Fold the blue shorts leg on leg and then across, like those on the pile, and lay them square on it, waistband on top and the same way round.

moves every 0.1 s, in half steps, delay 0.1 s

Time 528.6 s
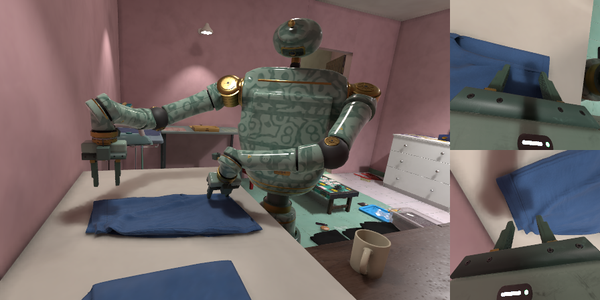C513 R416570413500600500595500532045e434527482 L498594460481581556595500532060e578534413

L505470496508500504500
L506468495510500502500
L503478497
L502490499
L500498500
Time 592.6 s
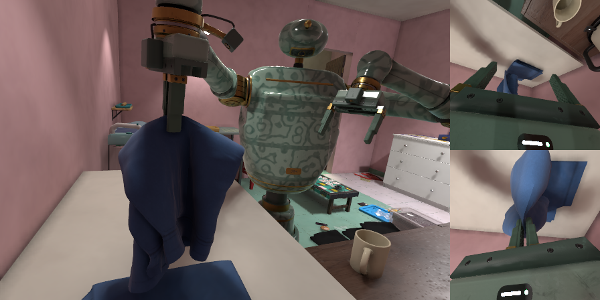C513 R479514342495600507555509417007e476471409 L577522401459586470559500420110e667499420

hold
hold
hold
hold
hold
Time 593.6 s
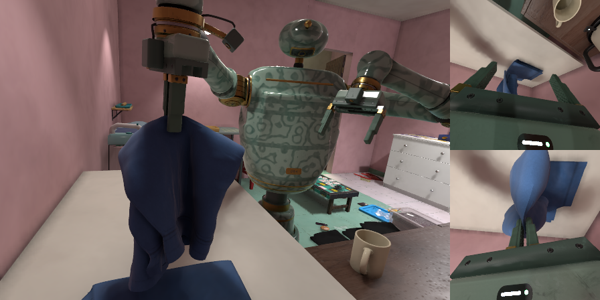C513 R479514342495600507555509417007e477471409 L577522401459586470559500420110e667499420

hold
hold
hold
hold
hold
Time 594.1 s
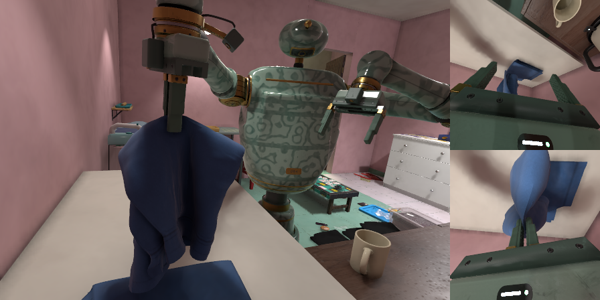C513 R479514342495600507555509417007e477471409 L577522401459586470559500420110e667499420

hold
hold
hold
B499500496
B498499484
B496498467
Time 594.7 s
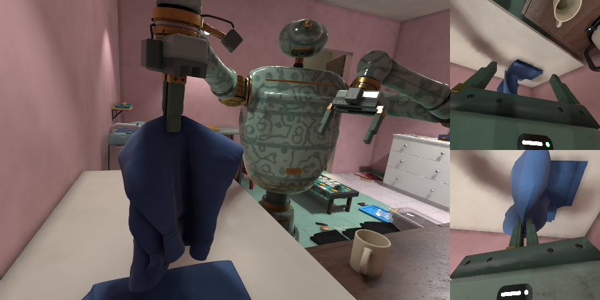C513 R477514344495600507553509416007e475471411 L575522401459586471558500418110e665499419

B493497452
B491497441
B490497434
B491497433
B491497437
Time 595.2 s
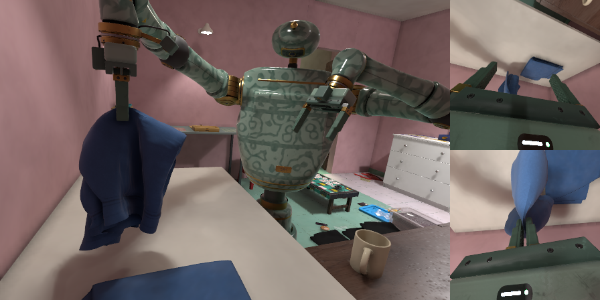C513 R443514371497600508534509406007e457471437 L552522406454586481539500408110e645499403

B492497447
B494498459
B497499476
hold
hold
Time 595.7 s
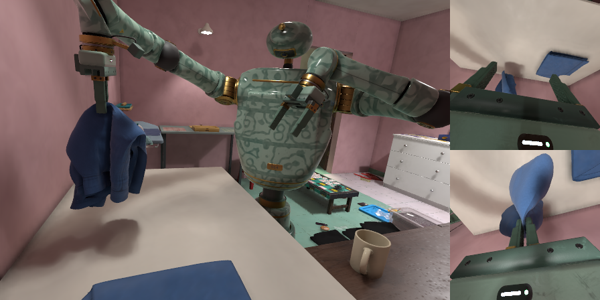C513 R427514391498600508522509403007e449471454 L540522411452587487527500404110e631499396

hold
hold
hold
hold
hold
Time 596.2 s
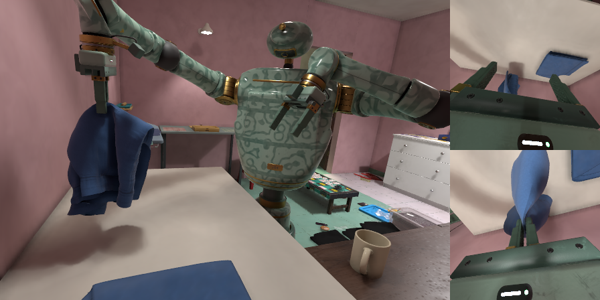C513 R428514390498600509522509403007e449471454 L540522411452586487527500404110e631499397

hold
hold
R514502517494500499500
R529506533489498496500
R534504545486496496500
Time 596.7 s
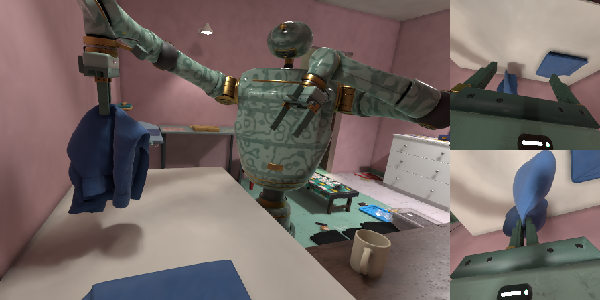C513 R431515393498600505523505403007e443470461 L540522410452586487527500404110e631500397

R537504545486496496500
R538506544488496494500
R539508541488498494500
R536506541488498494500
R537504542488496494500
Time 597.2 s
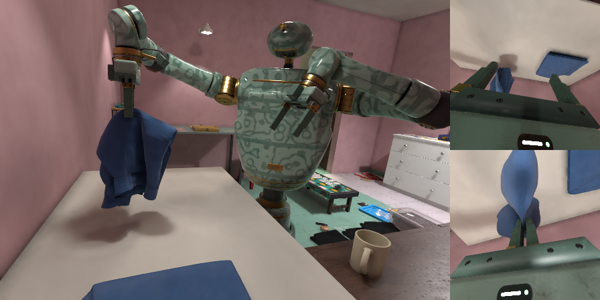C513 R440518404502600493526493404007e432472479 L540522411452586487527500404110e631500397

R537506542488496494500
R537506542486498496500
R536506541486496496500
R536506541488496494500
R537506542488496494500
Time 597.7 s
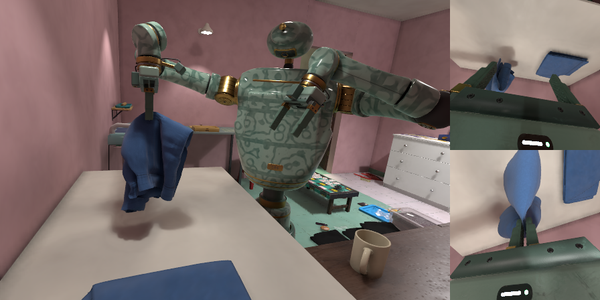C513 R450520415505598481529480406007e426477494 L540522411452586487527500404110e631500397

R536506541488496494500
R536506541488496494500
R536506541488498494500
R527508540489498496500
R519510539492498496500
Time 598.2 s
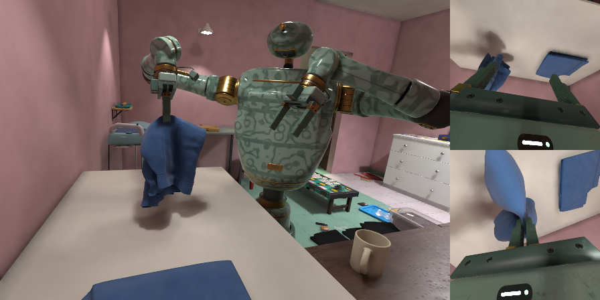C513 R458522426509595470530468410007e424483507 L540522411452586487527500404110e631499397

R516512539495500497500
R514512540495500497500
R514512540495500497500
R516512541495500497500
R516512539493500498500
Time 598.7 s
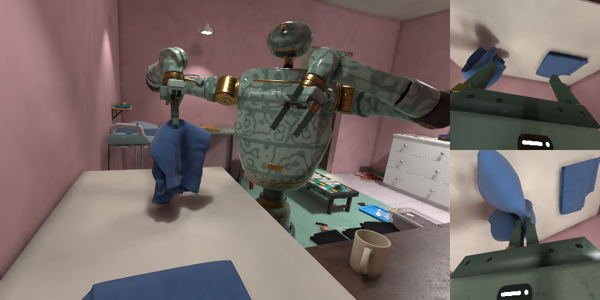C513 R462526436512593464530463412007e424490519 L540522411452586487527500404110e631499397

R513512535493500498500
R509506524
R505500509499500498500
hold
hold
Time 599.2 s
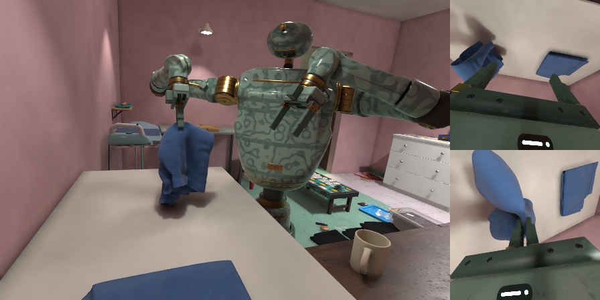C513 R464528441513591462529459413007e425494525 L540522411452586487527500404110e631499397

hold
hold
hold
hold
hold
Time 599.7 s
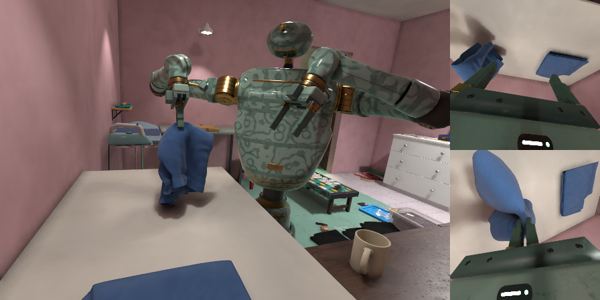C513 R464528441513591462529460413007e425494525 L540522411452586487527500404110e631499397

hold
hold
hold
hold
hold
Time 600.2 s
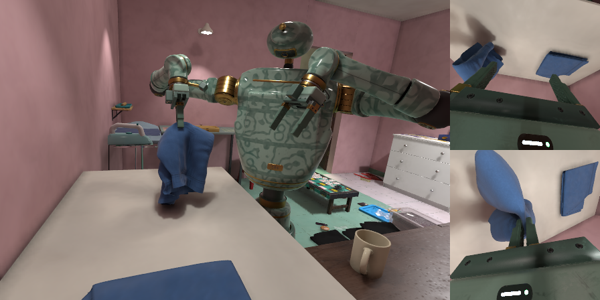C513 R464528441513591462529460413007e425494525 L540522411452586487527500404110e631499397

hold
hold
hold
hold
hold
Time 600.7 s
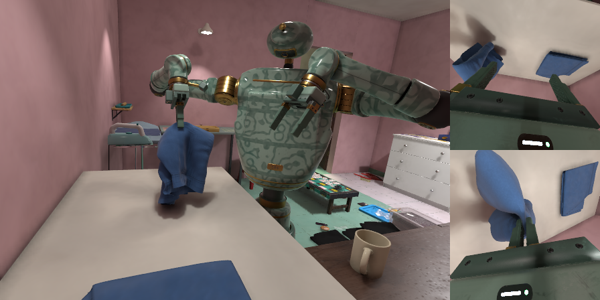C513 R464528441513591462529460413007e425494525 L540522411452586487527500404110e631499397

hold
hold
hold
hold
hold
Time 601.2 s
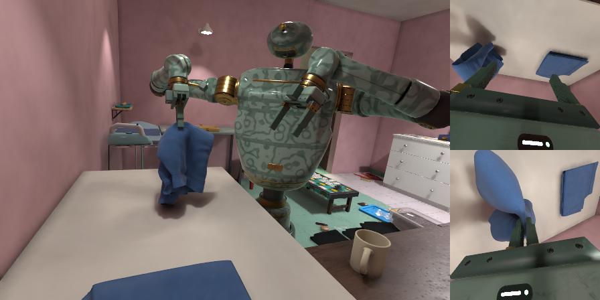C513 R464528441513591462529460413007e425494525 L540522411452586487527500404110e631499397

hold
R505508491497500500500
R509518480496500498500
R511522476495498497500
R511522476493500498500
R511520476493500498500
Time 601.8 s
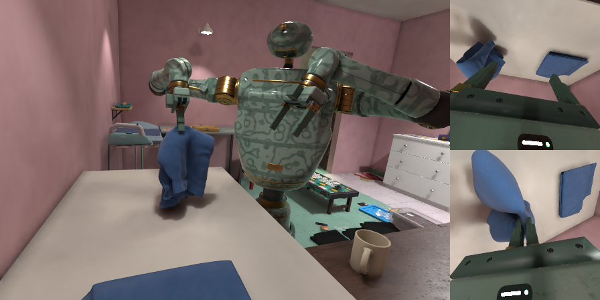C513 R466532437514590459529457415007e425493522 L540522411452586487527500404110e631499397

R512520477
R509518477497500500500
R509516477
R511512476500500500500
R511512476
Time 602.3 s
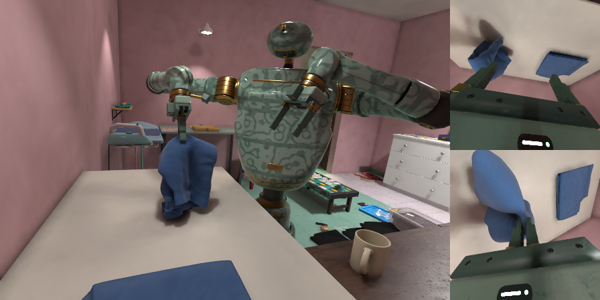C513 R469538430515589458529455415007e424491514 L540522411452586487527500404110e631499397

R511512476500500500500
R509512477e501484466 Le500500500
R511514478500500500500
R509512477501500502500
R511514476
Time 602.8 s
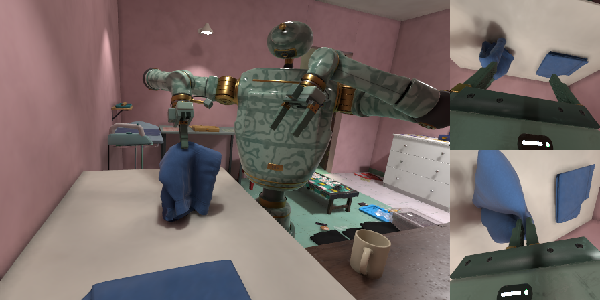C513 R472542423515590459529456415007e424487504 L540522411452586487527500404110e631499397

R511514476
R509514477500500500500
R509512477
R512516477504500502500
R511518476507500502500
